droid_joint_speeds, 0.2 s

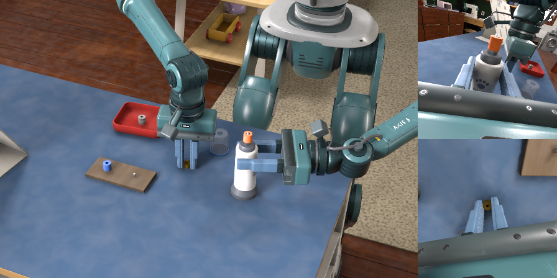R joints 90 30 -107 78 -87 72 -140, 537 -167 13, 1 0 -100, 14 -99 0, 15. L joints 56 24 -74 67 -13 35 -109, 579 -44 91, 26 -97 0, -97 -26 0, 40. Torso joints 322. Camera 1569 158 913, -76 -21 -61, -27 96 2

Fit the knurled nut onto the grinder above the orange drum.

[0.07, 0.01, 0.03, 0.03, 0.04, 0.08, -0.03, 1.00, 0.00, 0.00, 0.00, 0.00, 0.00, 0.00, 0.00, 0.99, 0.001]
